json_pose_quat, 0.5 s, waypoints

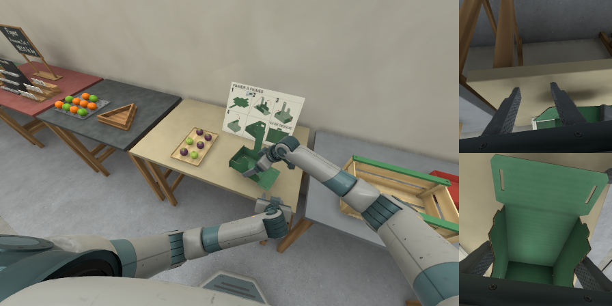R 654 19 863, 21 45 -87, -91 41 -1, 114. L 524 -91 824, 71 -4 -71, 7 100 1, 57. Base. Head 13 49. Camera 131 15 1555, 64 14 -76, 22 -98 0
{"right": {"position": [0.654, 0.019, 0.863], "rotation": [0.218, -0.527, 0.810, 0.138], "gripper": 0.114}, "left": {"position": [0.524, -0.091, 0.824], "rotation": [0.383, 0.032, 0.923, -0.010], "gripper": 0.057}, "base": [0.000, 0.000, 0.000], "head": [0.219, 0.854]}

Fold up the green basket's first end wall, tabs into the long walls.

{"right": {"position": [0.654, 0.020, 0.825], "rotation": [0.218, -0.528, 0.810, 0.138], "gripper": 0.112}, "left": {"position": [0.547, -0.093, 0.820], "rotation": [0.382, 0.033, 0.923, -0.012]}}
